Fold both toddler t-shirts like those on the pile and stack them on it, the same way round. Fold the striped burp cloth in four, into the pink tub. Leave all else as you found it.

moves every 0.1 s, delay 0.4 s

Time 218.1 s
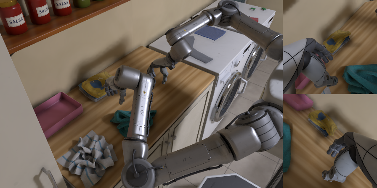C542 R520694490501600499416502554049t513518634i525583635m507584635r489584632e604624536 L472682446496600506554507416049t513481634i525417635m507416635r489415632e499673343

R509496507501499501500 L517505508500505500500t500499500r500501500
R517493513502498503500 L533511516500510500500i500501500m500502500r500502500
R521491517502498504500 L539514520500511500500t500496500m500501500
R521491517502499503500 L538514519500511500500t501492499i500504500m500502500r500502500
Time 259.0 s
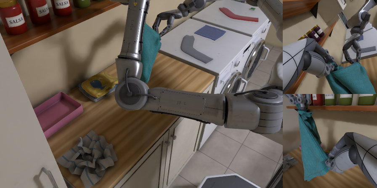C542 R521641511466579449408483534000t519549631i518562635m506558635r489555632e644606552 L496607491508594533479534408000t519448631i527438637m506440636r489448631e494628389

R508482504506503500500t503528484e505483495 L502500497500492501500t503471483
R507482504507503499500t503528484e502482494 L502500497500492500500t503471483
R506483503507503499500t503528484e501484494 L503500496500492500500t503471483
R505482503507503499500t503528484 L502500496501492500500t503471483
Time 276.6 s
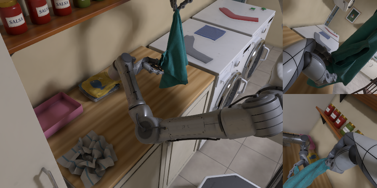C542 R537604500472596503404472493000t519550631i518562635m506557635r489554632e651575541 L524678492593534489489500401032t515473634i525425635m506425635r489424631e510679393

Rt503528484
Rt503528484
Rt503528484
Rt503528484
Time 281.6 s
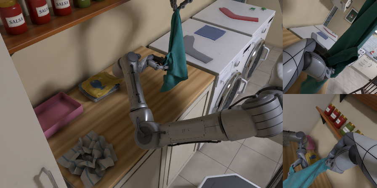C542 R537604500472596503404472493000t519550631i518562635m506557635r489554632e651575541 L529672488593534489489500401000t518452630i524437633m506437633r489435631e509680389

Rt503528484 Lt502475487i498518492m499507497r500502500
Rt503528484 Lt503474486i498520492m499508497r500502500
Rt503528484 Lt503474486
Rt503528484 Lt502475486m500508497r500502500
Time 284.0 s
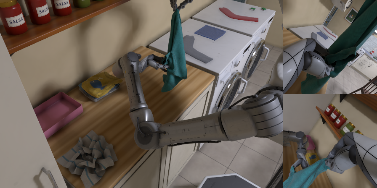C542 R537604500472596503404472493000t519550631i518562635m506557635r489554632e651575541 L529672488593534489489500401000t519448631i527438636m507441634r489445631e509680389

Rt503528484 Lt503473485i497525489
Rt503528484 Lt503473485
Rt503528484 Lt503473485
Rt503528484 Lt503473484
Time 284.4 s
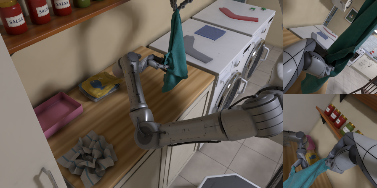C542 R537604500472596503404472493000t519550631i518562635m506557635r489554632e651575541 L529672488593534489489500401000t519448631i524437636m506441635r489445631e509680389

Rt503528484 Lt503473484
Rt503528484 Lt503473484
Rt503528484 Lt503473484
Rt503528484 Lt503473484
Rt503528484 Lt503473484
Rt503528484 Lt503473484
Rt503528484 Lt503473484
Rt503528484 Lt503473484
R501500499t503528484 L497499499501499502500t503473484
R502500500500502500500t503528484 L491498499501497504500t503473484
R503501501499503500500t503528484 L488496499501496505500t503473484
R503501501t503528484e502498499 L487495498502496506500t503473484
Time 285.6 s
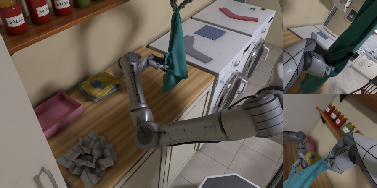C542 R537604500472596503404472493000t519550631i518562635m506557635r489554632e651575541 L529672488593534489489500401000t519448631i523437636m506441635r489445631e509680389

R503501502500502500500t503528484e502498499 L488495498502496506500t503473484
R504500502500503500500t503528484 L488495498501496506500t503473484
R504501502500503500500t503528484 L489494497501496506500t503473484
R503501502500503500500t503528484 L489493496502496506500t503473484
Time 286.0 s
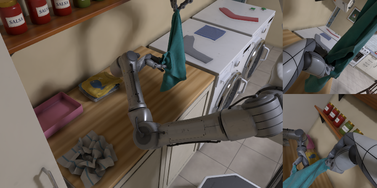C542 R538605501472596503404472496000t519550631i518562635m506557635r489554632e652574541 L525671488592540494493501400000t519448631i523437636m506441635r489445631e508678388

R503501502500502500500t503528484 L490493495502496506500t503473484
R504501501500502500500t503528484 L491493494501496506500t503473484
R504501502499503500500t503528484 L492493493501496506500t503473484
R504501502499503500500t503528484 L493492493502496505500t503473484
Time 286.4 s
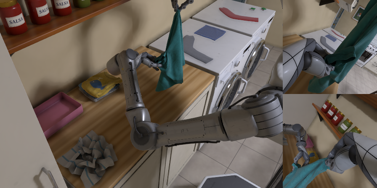C542 R539606502472596504404472500000t519550631i518562635m506557635r489554632e654573540 L519670488588548500499502400000t519448631i523437636m506441635r489445631e506676385

R504501502500503500500t503528484 L493491492502496506500t503473484
R504501503500503500500t503528484 L493491490501495508500t503473484
R504501503499504501500t503528484 L493489488501494509500t503473484
R504502503498504501500t503528484 L492488487501494509500t503473484
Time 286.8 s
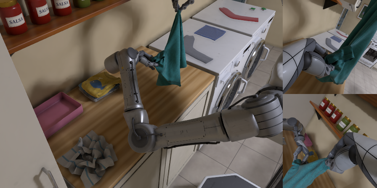C542 R540607503473596504404472504000t519550631i518562635m506557635r489554632e655573540 L515667486583555506505504400000t519448631i523437636m506441635r489445631e504674381

R504502503498504500500t503528484 L492487487501494508500t503473484
R504503504499505500500t503528484 L492486488501495508500t503473484
R504502505499505500500t503528484 L492484488501495509500t503473484
R504502505499504500500t503528484 L493483487501494509500t503473484
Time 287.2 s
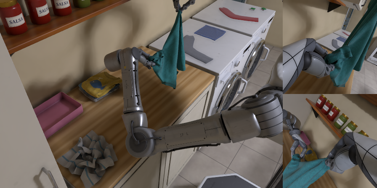C542 R541608505472596504404472509000t519550631i518562635m506558635r489554632e657573540 L511664482575565514512507401000t519448631i523437636m506441635r489445631e502671375

R504502505499504500500t503528484 L494483488501494509500t503473484
R504502505499504500500t503528484 L495483489501495508500t503473484
R504502505498504501500t503528484 L496482491501495508500t503473484
R504502505498504501500t503528484 L497482492501494509500t503473484
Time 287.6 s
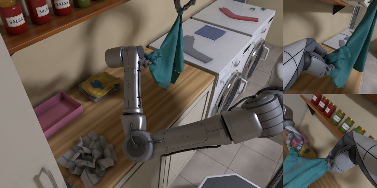C542 R542609507473596504405472516000t519550631i518562635m506558635r489554632e658573540 L507658477565573520519510402000t519448631i523437636m506442635r489445631e500668368

R504502505499505500500t503528484 L498482493500493509500t503473484
R505502504498505500500t503528484 L500481494499492509500t503472484
R504503504498505500500t503528484 L501480495498491510500t503472484
R504503506498505501500t503528484 L503479495498491510500t503472484
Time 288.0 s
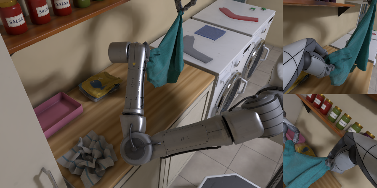C542 R544610510472596503407472523000t519550631i518562635m506558635r489554632e660573540 L504651473553581526526514404000t519448631i523437636m506442634r489445631e498663362

R504503507498505501500t503528484 L503478494498491510500t503472484
R505503506498505500500t503528484 L504477494498491510500t503472484
R504503505498505500500t503528484 L505476494498491509500t503472484
R504503505498505501500t503528484 L505476494498491509500t503472483
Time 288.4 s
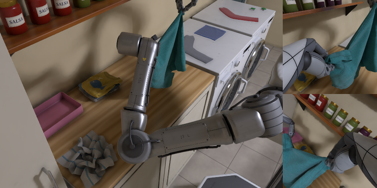C542 R545612512472596503409473530000t519550631i518562635m506558635r489554632e661574541 L503643471537588530535517408000t519448631i522436636m506442634r489445631e496656360

R504503506498504501500t503528484 L505475494498491510500t503472483
R504503506498504501500t503528484 L506475495498491510500t503472483
R504503507498505500500t503528484 L507474495498491510500t503472483
R504503506498505500500t503528484e501498499 L507473495498491510500t503472484
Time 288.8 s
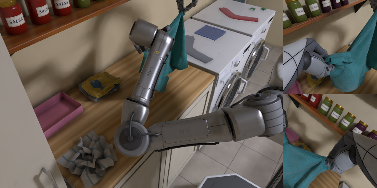C542 R546614515472596501411473538000t519550631i518562635m506558635r489554632e663574541 L503634469520593532545520413000t519448631i522436636m506442634r489445631e494648360

R503502504499504500500t503528484 L506480496499493507500t503472484
Rt503528484 Lt503472483
Rt503528484 Lt503472483i499526488
Rt503528484 Lt503472483
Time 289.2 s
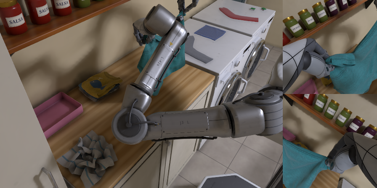C542 R547615518471596500414474544000t519550631i518562635m506558635r489554632e664575541 L505623466502595530553525419000t519448631i522436636m506442634r489445631e492637363

Rt503528484 Lt503472483
Rt503528484 Lt503472484
Rt503528484 Lt503472484
R502498499t503528484 L502499499t503472483
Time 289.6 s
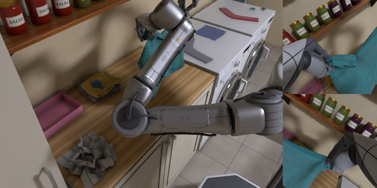C542 R548616519471596500415474547000t519550631i518562635m506558635r489554632e665574541 L505620466497595530556526422000t519448631i522436636m506442634r489445631e491631365

R502498499t503528484 Lt503472483
Rt503528484 Lt503472483
Rt503528484 Lt503472483
Rt503528484 Lt503472484
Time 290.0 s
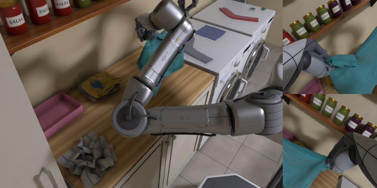C542 R548616519471596500415474547000t519550631i518562635m506558635r489554632e665574541 L505620466497595530556526421000t519448631i522436636m506442634r489445631e491631365

Rt503528484 Lt503472484
Rt503528484 Lt503472483
Rt503528484 Lt503472483
Rt503528484 Lt503472483
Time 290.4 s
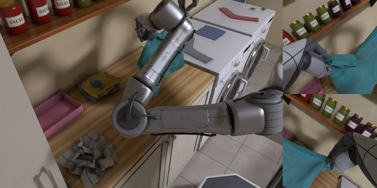C542 R548616519471596500415474547000t519550631i518562635m506558635r489554632e665574541 L505620466497595530556526421000t519448631i522436636m506442634r489445631e491631365

Rt503528484 Lt503472483
Rt503528484 Lt503472484
Rt503528484 Lt503472484
Rt503528484 Lt503472483
Rt503528484 Lt503472483
Rt503528484 Lt503472483 B500498500
Rt503528484 Lt503472483 B501489500
Rt503528484 Lt503472484 B503474500
R504500504499500501500t503528484 L504498504t503472484 B505459500
Rt503528484 Lt503472483 B506449500
Rt503528484 Lt503472483 B506445499
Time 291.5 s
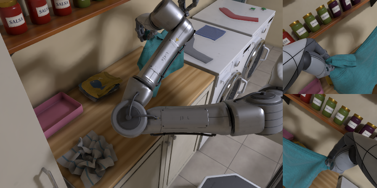C542 R548616519471596501415474547000t519550631i518562635m506558635r489554632e665574541 L505620466497595530556526421000t519448631i522436636m506442634r489445631e492631365

Rt503528484 Lt503472483 B506447499
Rt503528484 Lt503472483 B505457500
Rt503528484 L497500492500500500500t503472484 B504470500
Rt503528484 Lt503472484 B502486500
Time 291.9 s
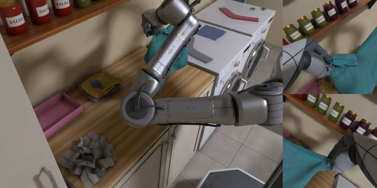C542 R556616532471596500415474547000t519550631i518562635m506558635r489554632e674575554 L513620479497595530556527421000t519448631i522436636m506442634r489445631e500631380

Rt503528484 Lt503472483
Rt503528484 Lt503472483
Rt503528484 Lt503472483
Rt503528484 Lt503472484
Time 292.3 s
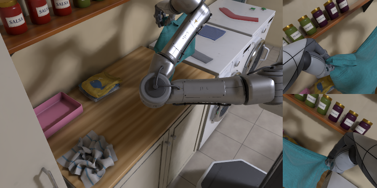C542 R568616550470596499416474547000t519550631i518562635m506558635r489554632e684574570 L525620497496596529556526421000t519448631i522436636m506442634r489445631e510631395

Rt503528484 Lt503472484
Rt503528484 Lt503472483
Rt503528484 Lt503472483
Rt503528484 Lt503472483
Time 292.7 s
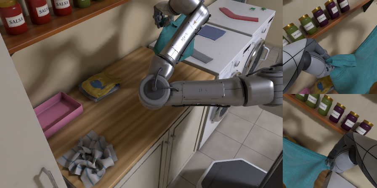C542 R566615548471596500415474547000t519550631i518562635m506558635r489554632e684574571 L524620495497596529556526421000t519448631i522436636m506442634r489445631e510631396

Rt503528484 Lt503472484
Rt503528484 Lt503472484
R502500499t503528484 L502499499t503472483
R508502495500501499500t503528484 L508499495499500500500t503472483
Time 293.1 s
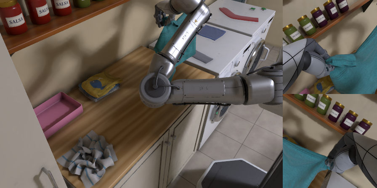C542 R567616550471596500416474547000t519550631i518562635m506558635r489554632e684574571 L525620497497596529556526421000t519448631i522436636m506442634r489445631e510631396

R515504490499501497500t503528484 L515499490498499499500t503472483
R518504487499501496500t503528484 L518499487497499499500t503472484
R518504488499501496500t503528484 L518499487497499499500t503472484
R516505489499501496500t503528484 L516499489497499499500t503472484
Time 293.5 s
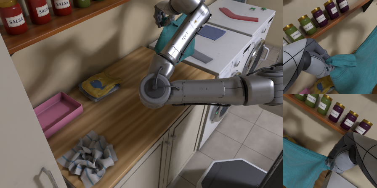C542 R567616549471596500415474547000t519550631i518562635m506558635r489554632e684574571 L524620496497596529556526421000t519448631i522436636m506442634r489445631e510631396

R514506490499501496500t503528484 L515499490497500499500t503472483
R513506490499501496500t503528485 L514499491496500499500t503472483
R513506491498501496500t503528485 L513499491497499499500t503472484
R513505491498502496500t503528484i503477490m500490495 L512499491497499499500t503472484
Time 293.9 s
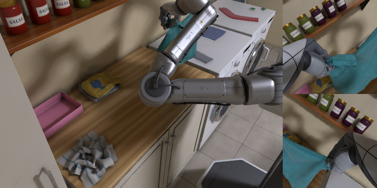C542 R574618545475597499415479548000t519550631i518562635m506558635r489554632e687574571 L531620492497597526557523421000t519448631i522436636m506442634r489445631e510629395

R511505492499502496500t503528484 L512499492497499499500t503472484e500488496
R510506493499501496500t503528484 L510499493497499499500t503472484e501484494
R508506494499501496500t503528484i497477489r500499500 L509499493497499499500t503472484e501485494
R507506495499501496500t503528484 L508500494497500499500t503473484e501490497
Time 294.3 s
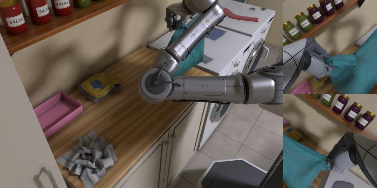C542 R579621541481598498415484550000t519550631i518562635m506558635r489554632e689574570 L537620488499598522558518421000t519448631i522436636m506442634r489445631e510625395

R506505495499501496500t503528484m499489494 L506500496497500499500t503473484
R505506496499501496500t503528484i494478490 L505499497497499499500t503473484
R503506497499501497500t503528484 L504499497497499499500t503473484e501490498
R503506497499501498500t503528484e496498499 L503501498498500499500t503473484e502490494
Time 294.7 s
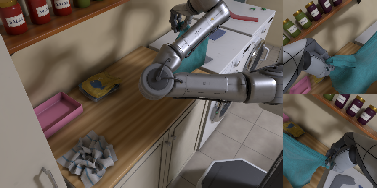C542 R584624538486599496415490552000t519551631i526562636m507558635r489554632e689573570 L541620485500598517559514421000t519448631i522436636m506442634r489445631e511619393

R503505497t503528484i497476489 L503503498t503473484e501494493
R502505498t503528484i497476489 L502505498t503473484e500500494
R501507499t503528484 L501508498t503473484
R500509500t503528484 L500510500t503473484
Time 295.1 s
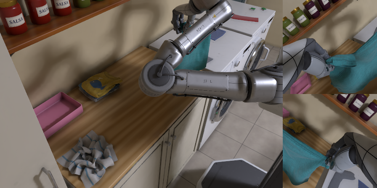C542 R586627537492600495416496554000t519551631i524562636m507558635r489554632e687573570 L543621484501599513560510421000t519448631i522436636m506442634r489445631e511615393

R499510501t503528484 L499511501t503473484
R497512503501500501500t503528484 L497512503t503473484
R495514504t503528484 L495514504t503473484
R494515505t503528484 L494515505t503473484
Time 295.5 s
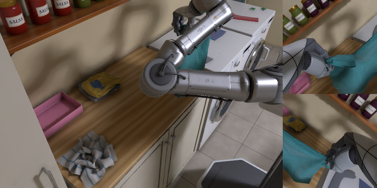C542 R586630537492600495416496554000t519551631i526562636m507558635r489554632e687573570 L544623483502599512560509420000t519448631i522436636m506442634r489445631e511614390

R493515506500500501500t503528484 L493515505t503473484
R492515506t503528484 L492515507500499500500t503473484
R491515507501501501500t503528484 L490516508t503473484
R489515509t503528484 L488516509t503473484
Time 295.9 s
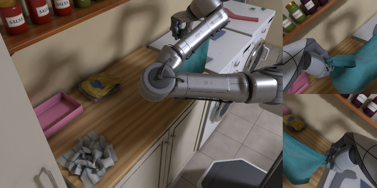C542 R585635538492600495416495554000t519551631i527561636m507558635r489554632e685575571 L542629485502599512560509420000t519448631i522436636m506442634r489445631e511618390

R488514509t503528484 L487515510499499500500t503473484
R493509506t503528484 L492509507t503473484
R499503502t503528484e496499499 L498503502500499501500t503473484
Rt503528484 Lt503473484
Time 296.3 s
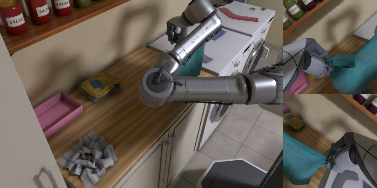C542 R581642541491599496416495555000t519551631i527561636m507558635r489554632e681577573 L538636488502599512561508421000t519448631i522436636m506442634r489445631e511624391

R502498498t503528484 Lt503473484
Rt503528484 Lt503473484
Rt503528484 Lt503473484
R500500500t503528484 Lt503473484
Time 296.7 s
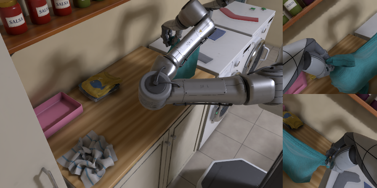C542 R577647544491599496416495555000t519551631i527561636m507558635r489554632e678579574 L534641491502599511561507421000t519448631i522436636m506442634r489445631e510627392

R500500501t503528484 L500499500t503473484
Rt503528484 L500499500t503473484
Rt503528484 Lt503473484
R501499499t503528484 Lt503473484
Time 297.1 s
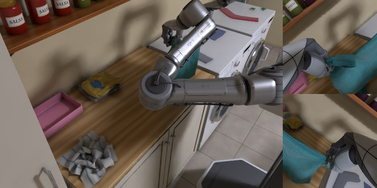C542 R577646544490599496416494555000t519551631i527561636m507558635r489554632e678578573 L534640491501599511562508422000t519448631i522436636m506442634r489445631e510627392

Rt503528484 Lt503473484
R500500500t503528484 L500500500t503473484
R494506504500501500500t503528484 L495506504t503473484
R488512509t503528484 L488513510t503473484
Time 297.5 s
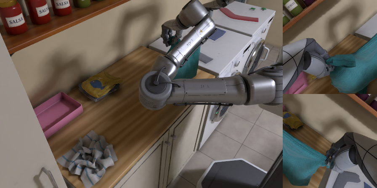C542 R577647544490599496416494555000t519551631i527561636m507558635r489554632e678578574 L534641491501599511562508422000t519448631i522436636m506442634r489445631e510627392

R484516513501501501500t503528484 L482517514499499500500t503473484
R483517514t503528484 L481517515t503473484
R484516513500501501500t503528484 L483517515500499500500t503473484
R485516512t503528484 L484517514t503473484
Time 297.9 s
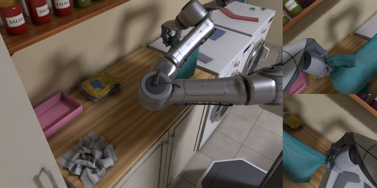C542 R576648545490599496417494555000t519551631i527561636m507558635r489554632e677579574 L533642492501599511562508422000t519448631i522436636m506442634r489445631e510628392

R485516511501501501500t503528484 L484517513500499501500t503473484
R485516512t503528484 L484517513t503473484
R484517513500501500500t503528484 L483518514500499501500t503473484
R484518514t503528484e481510501 L482519514500498500500t503473484
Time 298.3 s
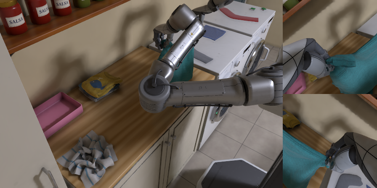C542 R568655551490599497417494556000t519551631i527561636m507558635r489554632e671583575 L524649499502600510563507422000t519448631i522436636m506442634r489445631e510634395

R483519514500501500500t503528484 L482519515t503473484
R483518514501501500500t503528484 L483519515500499501500t503473484
R484517514501501500500t503528484 L482518514t503473484
R484517513t503528484 L483518514500499501500t503473484
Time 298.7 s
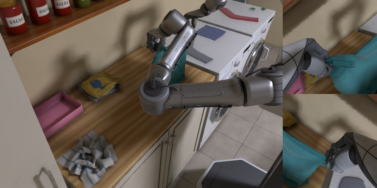C542 R561663557490599497418494557000t519551631i527561636m507558635r489554632e664587577 L517657505501600509563506423000t519448631i522436636m506442634r489445631e511639399

R484517513500501500500t503528484 L482518514t503473484
R483518513500501500500t503528484 L483518515500499500500t503473484
R484517513t503528484 L483518514t503473484
R485516513501501500500t503528484 L484517514500499501500t503473484
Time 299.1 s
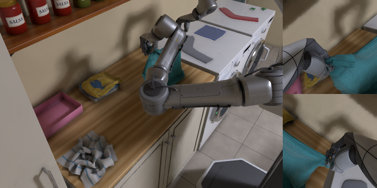C542 R553671563491600497419494558000t519551631i527561636m507558635r489554632e656592577 L508666512501600508564506424000t519448631i522436636m506442634r489445631e512644403

R486515512t503528484 L484516513500499501500t503473484
R486515511500501500500t503528484 L485515512t503473484
R486514511500501500500t503528484 L485515512500499500500t503473484
R486514511t503528484 L485515512t503473484e503503515
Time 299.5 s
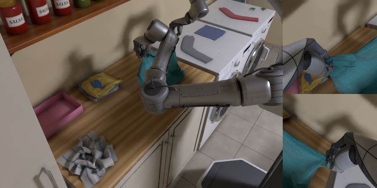C542 R546679569492600497419495559000t519551631i527561636m507558635r489554632e650598577 L500675518501600507565505424000t519448631i522436636m506442634r489445631e513648408

R486514512501501500500t503528484 L485514512500499501500t503473484
R486514511501502500500t503528484 L485514512500499501500t503473484
R487513511t503528484 L485514512500499501500t503473484
R487513510t503528484 L486514512500499501500t503473484
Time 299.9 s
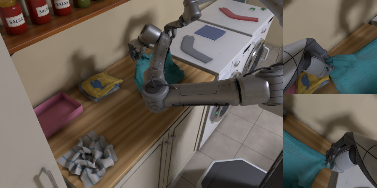C542 R539686575493600497420496560000t519551631i527561636m507558635r489554632e643604576 L493682524501600507566504425000t519448631i522436636m506442634r489445631e514651413

R487512510500501500500t503528484 L487513511500499501500t503473484
R487512510t503528484 L487513511t503473484
R488512509t503528484 L486513511500499500500t503473484
R489511509501501500500t503528484 L487512510500498500500t503473484
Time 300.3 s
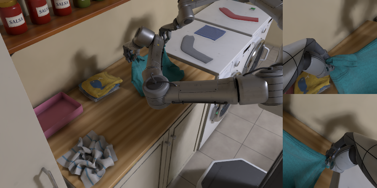C542 R532693580493600498421496561000t519551631i527561636m507558635r489554632e637610575 L486689529501600506567504426000t519448631i522436636m506442634r489445631e516652419

R494507506t503528484 L493507506500499501500t503473484
R498501501t503528484 Lt503473484
Rt503528484 Lt503473484
Rt503528484 Lt503473484
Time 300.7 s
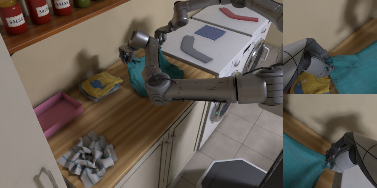C542 R526698585494600498421497562000t519551631i527561636m507558635r489554632e631617573 L479695535501600505568503427000t519448631i522436636m506442634r489445631e518654426

Rt503528484 Lt503473484
Rt503528484 Lt503473484
Rt503528484 Lt503473484
Rt503528484 Lt503473484
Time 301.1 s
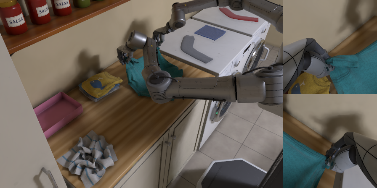C542 R524701586494600498422496562000t519551631i527561636m507558635r489554632e629619572 L477697536500600505568504427000t519448631i522436636m506442634r489445631e519654429

R502498498t503528484 Lt503473484
Rt503528484 Lt503473484
Rt503528484 Lt503473484
Rt503528484 Lt503473484
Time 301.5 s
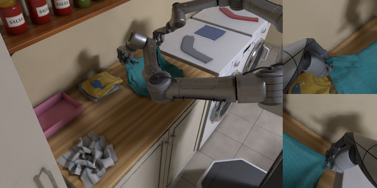C542 R524701586494600498422496562000t519551631i527561636m507558635r489554632e629619572 L477697536500600505568504427000t519448631i522436636m506442634r489445631e519654429

R500503500t503528484 L501502499t503473484
R498510501t503528484 L501507499t503473484
R497515502t503528484 L502511499501500501500t503473484
R498516501t503528484 L502512498t503473484
